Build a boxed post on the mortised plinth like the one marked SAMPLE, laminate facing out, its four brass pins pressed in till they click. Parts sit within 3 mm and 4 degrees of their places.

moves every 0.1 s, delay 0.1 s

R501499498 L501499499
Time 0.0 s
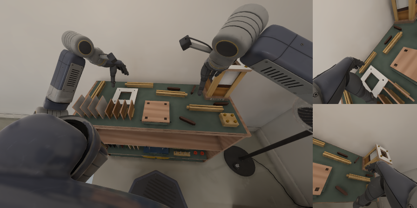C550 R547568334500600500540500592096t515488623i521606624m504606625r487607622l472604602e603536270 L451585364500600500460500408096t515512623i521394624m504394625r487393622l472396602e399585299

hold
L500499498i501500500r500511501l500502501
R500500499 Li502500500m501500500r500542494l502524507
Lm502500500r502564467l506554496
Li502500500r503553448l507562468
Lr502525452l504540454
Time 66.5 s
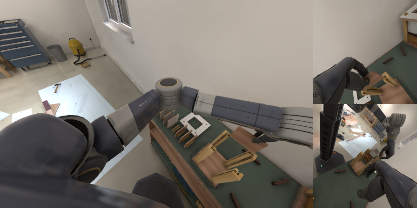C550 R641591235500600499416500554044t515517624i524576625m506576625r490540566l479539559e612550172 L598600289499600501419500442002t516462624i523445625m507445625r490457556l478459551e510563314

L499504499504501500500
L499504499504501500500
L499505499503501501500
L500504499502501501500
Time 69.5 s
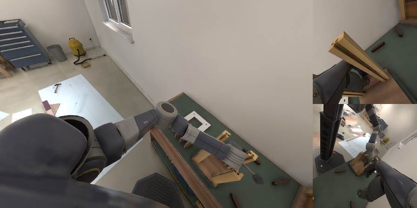C550 R641591235500600499416500554044t515517624i524576625m506576625r490540566l479539559e612550172 L599658289502600502418503443002t516462624i523445625m507446625r490457556l478459551e506590308

hold
hold
hold
hold
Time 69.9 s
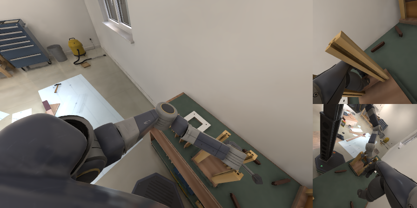C550 R641591235500600499416500554044t515517624i524576625m506576625r490540566l479539559e612550172 L599658289502600502418503443002t516462624i523445625m507446625r490457556l478459551e506590308

hold
Lt501492498i499504499m499504499
L499498499t500501500i500499500m500499500
L499493499t500502500i500498500m500498500
L498486500t500503500i500497500m500497500
L498473500t500503500i500496500m500496500
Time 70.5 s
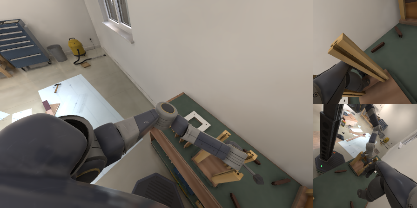C550 R641591235500600499416500554044t515517624i524576625m506576625r490540566l479539559e612550172 L599656288502600502418503443006t516464625i523443625m507444625r490457556l478459551e506590308

L499461500t500508500i500492500m500491500r500501502l500501501e502481508
L499452500r500501504l500501503e503476509
L498446500r500503505l501503504e503476508
L498445499t499502500i500498500r500501506l501501505e503475507
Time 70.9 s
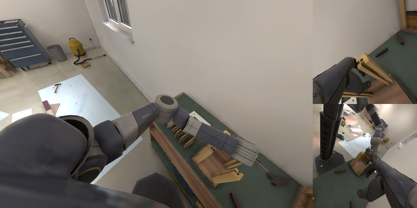C550 R641591235500600499416500554044t515517624i524576625m506576625r490540566l479539559e612550172 L599638289503600502418503443021t516471624i523436625m507435625r490458559l478460553e507583312

L497447502500499500500i500499500m499499500e503474506
L487457513500490500500r500500504l500500503e499480507
L477469526499481500500e493486510
L469480534499475500500r500500502l500500502e488492512
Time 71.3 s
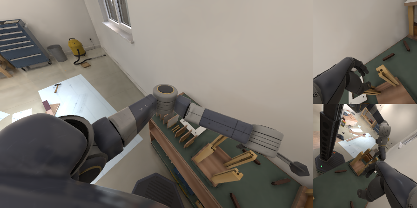C550 R641591235500600499416500554044t515517624i524576625m506576625r490540566l479539559e612550172 L593616295502600502427503431023t515472625i523435625m506434625r490460565l479461558e505571317

L465487538499471500500e486497512
L465496537499470500500e487501510
L465505535500470501500e488505508
L465516531500470501500e489512505
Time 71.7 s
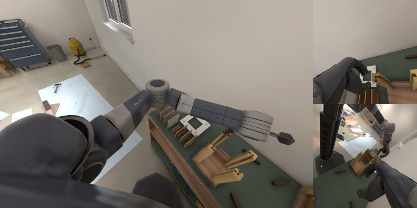C550 R641591235500600499416500554044t515517624i524576625m506576625r490540566l479539559e612550172 L580613309502600501459502409023t515472625i523434625m506434625r490459566l478461559e500570321

L466526528499470500500e488517504
L467533525499470500500e489519502
L467538523500471501500
L467540522500472501500
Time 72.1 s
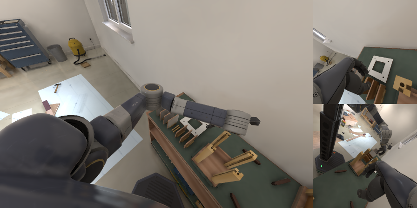C550 R641591235500600499416500554044t515517624i524576625m506576625r490540566l479539559e612550172 L564628322501600501509501400023t515472625i523434625m506434625r490459566l478461559e493580323

L468540521500472500500
L468539521500473500500
L471538519499475500500e489520496
L478535514499481500500e493515496
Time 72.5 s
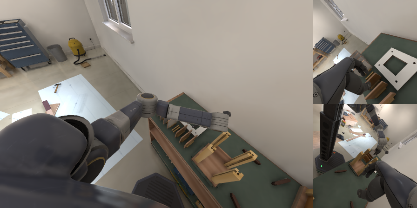C550 R641591235500600499416500554044t515517624i524576625m506576625r490540566l479539559e612550172 L552644330501600500545500410023t515472625i523434625m506434625r490459566l478461559e488589322

L486531508500488500500e497513494
L492523504500494500500
L497515501
L499507500
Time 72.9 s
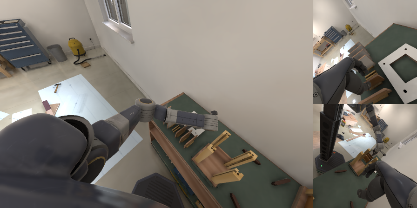C550 R641591235500600499416500554044t515517624i524576625m506576625r490540566l479539559e612550172 L547657334501600499559499419023t515472625i523434625m506434625r490459566l478461559e486596319

hold
L499499499
hold
L499501499t500495500i500504500m500504500
L499507498501500500500t500494500i500505500m500505500
L500513498i500505500m500505500
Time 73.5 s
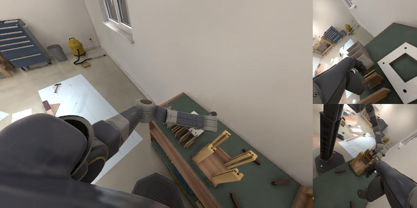C550 R641591235500600499416500554044t515517624i524576625m506576625r490540566l479539559e612550172 L547658334501600500558499419020t515470625i524436625m506436625r490459566l478461559e486597319

L500514498t500495500i500505500m500505500
L498512499t500495500i500505500m500505500
L498507500t500495500i500505500m500505500
Lt500495500i500506500m500505500
